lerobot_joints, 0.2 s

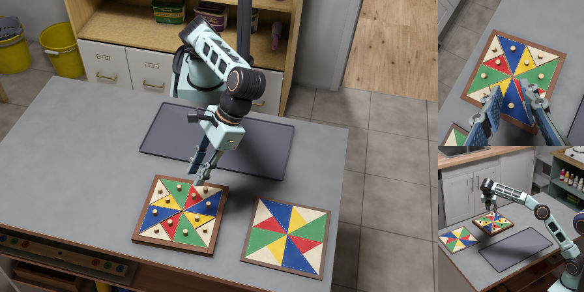R joints 2 45 46 41 121 -100 83, 673 46 161, 23 -40 -89, -87 -49 0, 30. Torso joints 137. Camera 1375 163 1074, -66 -6 -75, -8 100 -1
{"j1.pos": 1.6, "j2.pos": 45.2, "j3.pos": 46.3, "j4.pos": 41.3, "j5.pos": 120.6, "j6.pos": -99.6, "j7.pos": 82.7, "grip.pos": 22, "t1.pos": 137.0}

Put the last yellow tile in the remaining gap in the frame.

{"done": true}
